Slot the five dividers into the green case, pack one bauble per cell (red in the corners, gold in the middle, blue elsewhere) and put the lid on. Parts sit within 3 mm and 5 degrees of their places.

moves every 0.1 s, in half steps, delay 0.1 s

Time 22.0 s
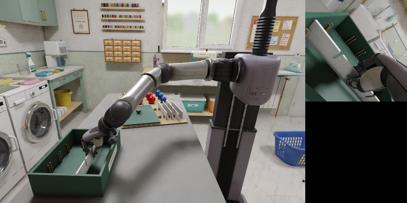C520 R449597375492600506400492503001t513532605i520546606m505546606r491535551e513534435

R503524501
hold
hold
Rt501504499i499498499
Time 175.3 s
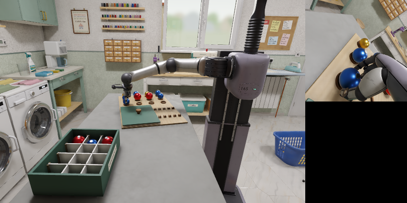C520 R457599526500600500489500599030t512510605i513568606m505536562r492534555e533535516

Ri500495500
Rt500500499i500499500
Rt500504499i500496499m500500499r500500499
Rm500500497r500500498
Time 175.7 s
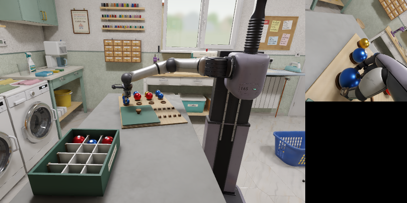C520 R457599526500600500489500599029t512510604i513567606m505536562r492534555e533535515

Rt500505500i500495500
Rm500500497r500500498
Rm500500498r500500498
Ri501495499m500500498r500500498
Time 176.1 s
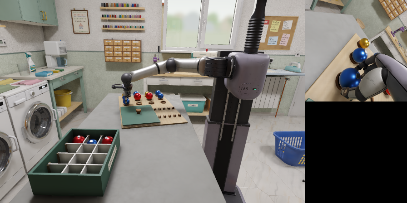C520 R457599526500600500489500599028t512511604i512566606m505537559r492534553e533535515

hold
hold
hold
R502498499
hold
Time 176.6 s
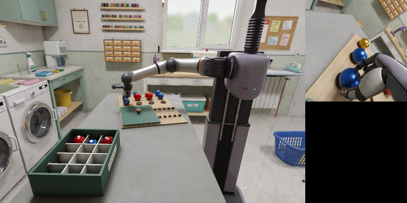C520 R457599526500600500489500599028t512511604i513566605m505537558r492534552e533535515

hold
R502482499e501504502
R502466495
R502460478500492500500
R503464456500482500500
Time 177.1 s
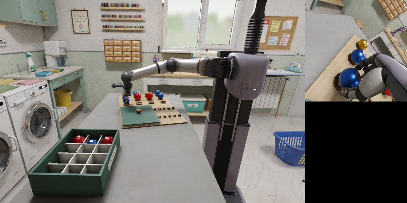C520 R457596526500600500489500599028t512511605i513566605m505537558r492534552e533535516

R502476426500468500500
R503486407498460501500
R502494392498454501500e500494500
R503496390498452501500e494498496
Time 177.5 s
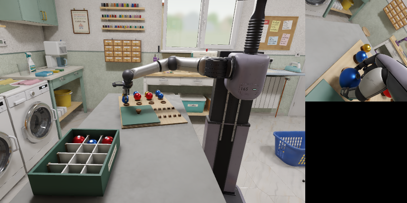C520 R457593515500600500472500596028t512511605i513566605m505537558r492534552e534532517

R502498386498452501500e493498494
R502498386498452501500e493500492
R502498386498452501500
R502498386498450501500
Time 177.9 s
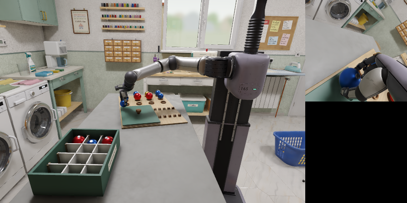C520 R457592497500600499447501585028t512511605i513566605m505537558r492534552e534532517

R502498386498450501500
R503498388498452501500
R502498386498452501500
R502498386496452501500
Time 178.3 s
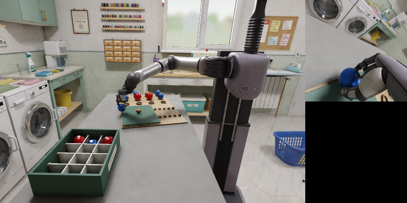C520 R457592479500600498426501567028t512511605i513566605m505537558r492534552e531531514

R502498386496450501500
R503498388498450501500
R501498389498450501500
R501498389498452501500
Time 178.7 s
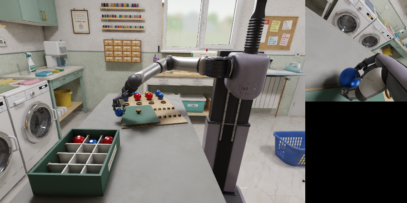C520 R457592461500600497410502544028t512511605i513566605m505537558r492534552e527531509

R501494389498452501500
R501488390498452501500
R503474388498452501500
R502460386496452501500
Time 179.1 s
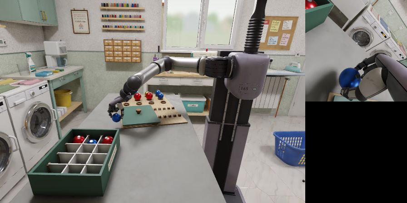C520 R456592443501600496402502519028t512511605i513566605m505537558r492534552e523531503

R502446386496452501500
R502440386498450501500
R503444388498450501500
R503452388498450501500
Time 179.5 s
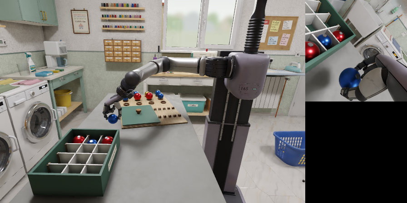C520 R456584425502600495400502492028t512511605i513566605m505537558r492534552e518531495

R503468388496452501500
R503482388498452501500
R503490388496452501500
R501494389496452501500
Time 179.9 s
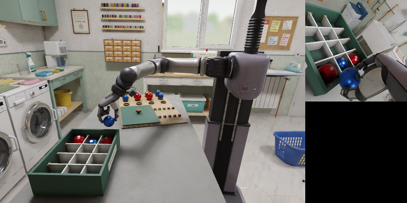C520 R456579406504600495406502465028t512511605i513566605m505537558r492534552e515531485

R501496390496452501500
R502498397499456503500
R502498414499462503500
R501498435499472503500
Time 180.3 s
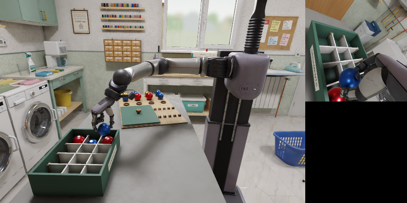C520 R456579389505600495419501442028t512511605i513566605m505537558r492534552e512531471

R502498461498482501500
hold
hold
hold
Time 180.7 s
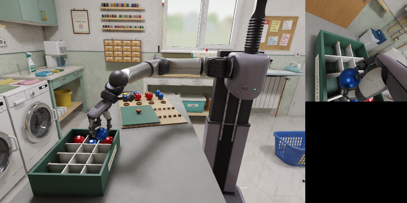C520 R456579382505600495425500434028t512511605i513566605m505537558r492534552e512530464

Rt502505500i500496500r500501499
hold
hold
hold
R503498503t499504500
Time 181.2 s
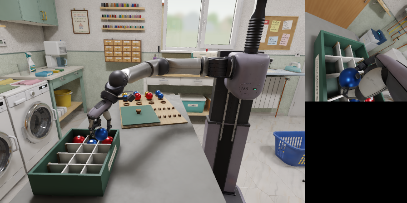C520 R456579382505600495425500434028t514511605i513566605m505537558r492535551e512530464

hold
hold
hold
hold
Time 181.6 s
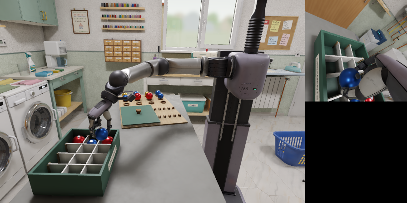C520 R456579383505600495425500434028t513511605i513566605m505537558r492535551e512530464

R501514502
R501532502
R501556502
R501570502
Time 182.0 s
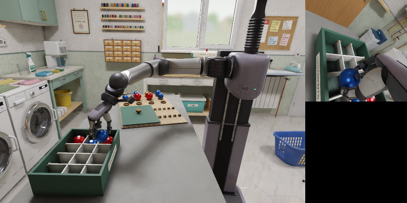C520 R456582383505600495425500434028t513511605i513566605m505537558r492535551e512531464

R503570501
R502558499
R502544499
R503532501i500497500
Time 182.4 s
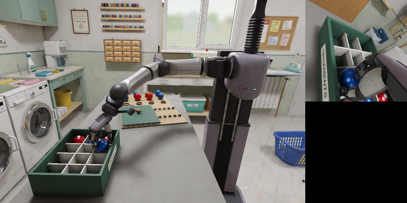C520 R456593383505600495425500434028t513511605i513566605m505537558r492535551e512532462

R503520501t500501500i500499500
Rt500499500i500501500
Rt500497500i500502500
Rt500497500i500502500
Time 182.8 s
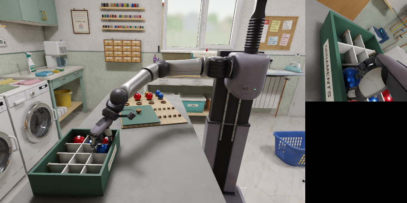C520 R456596383505600495425500434029t513510605i512567605m505537558r492535551e512533461

Ri500502500
hold
hold
Rt499497500
